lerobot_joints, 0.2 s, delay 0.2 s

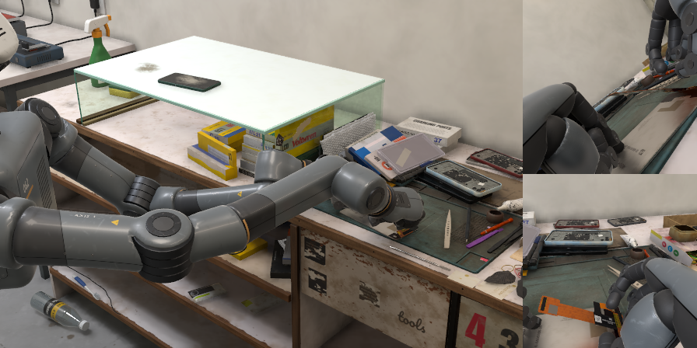R joints 78 28 -58 51 84 -43 36, 802 -3 38, -2 58 -82, 99 12 6, 14, tips 18 25 108, 26 68 109, 6 44 75, -13 40 67. L joints 40 13 -26 80 -18 -53 52, 774 101 14, 57 -1 -82, -82 -10 -57, 0, tips 23 -44 81, 24 -50 125, 6 -44 75, -13 -40 67. Torso joints 406. Camera 460 -1195 730, 6 90 -43, 100 -9 -3
{"right_j1.pos": 77.7, "right_j2.pos": 28.3, "right_j3.pos": -58.1, "right_j4.pos": 50.8, "right_j5.pos": 84.3, "right_j6.pos": -43.1, "right_j7.pos": 35.9, "right_grip.pos": 15, "right_thumb_x.pos": 17.5, "right_thumb_y.pos": 24.8, "right_thumb_z.pos": 107.5, "right_index_x.pos": 25.8, "right_index_y.pos": 67.5, "right_index_z.pos": 108.9, "right_middle_x.pos": 5.6, "right_middle_y.pos": 43.5, "right_middle_z.pos": 75.1, "right_ring_x.pos": -13.1, "right_ring_y.pos": 40.1, "right_ring_z.pos": 66.9, "left_j1.pos": 39.7, "left_j2.pos": 12.6, "left_j3.pos": -25.5, "left_j4.pos": 79.6, "left_j5.pos": -18.2, "left_j6.pos": -52.6, "left_j7.pos": 52.3, "left_grip.pos": 0, "left_thumb_x.pos": 23.3, "left_thumb_y.pos": -44.0, "left_thumb_z.pos": 80.6, "left_index_x.pos": 23.7, "left_index_y.pos": -49.9, "left_index_z.pos": 124.6, "left_middle_x.pos": 5.6, "left_middle_y.pos": -43.8, "left_middle_z.pos": 74.8, "left_ring_x.pos": -13.1, "left_ring_y.pos": -40.1, "left_ring_z.pos": 67.1, "t1.pos": 405.8}

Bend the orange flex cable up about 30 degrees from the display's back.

{"right_j1.pos": 79.3, "right_j2.pos": 34.1, "right_j3.pos": -60.1, "right_j4.pos": 57.6, "right_j5.pos": 82.5, "right_j6.pos": -44.6, "right_j7.pos": 39.2, "right_grip.pos": 15, "right_thumb_x.pos": 17.8, "right_thumb_y.pos": 24.4, "right_thumb_z.pos": 107.6, "right_index_x.pos": 25.9, "right_index_y.pos": 67.6, "right_index_z.pos": 108.8, "right_middle_x.pos": 5.6, "right_middle_y.pos": 43.6, "right_middle_z.pos": 75.5, "right_ring_x.pos": -13.1, "right_ring_y.pos": 40.2, "right_ring_z.pos": 67.2, "left_j1.pos": 39.5, "left_j2.pos": 12.6, "left_j3.pos": -25.7, "left_j4.pos": 79.4, "left_j5.pos": -17.4, "left_j6.pos": -53.4, "left_j7.pos": 51.6, "left_grip.pos": 0, "left_thumb_x.pos": 23.3, "left_thumb_y.pos": -44.4, "left_thumb_z.pos": 80.7, "left_index_x.pos": 22.7, "left_index_y.pos": -40.0, "left_index_z.pos": 120.6, "left_middle_x.pos": 5.6, "left_middle_y.pos": -43.9, "left_middle_z.pos": 74.7, "left_ring_x.pos": -13.4, "left_ring_y.pos": -39.6, "left_ring_z.pos": 67.4, "t1.pos": 404.1}
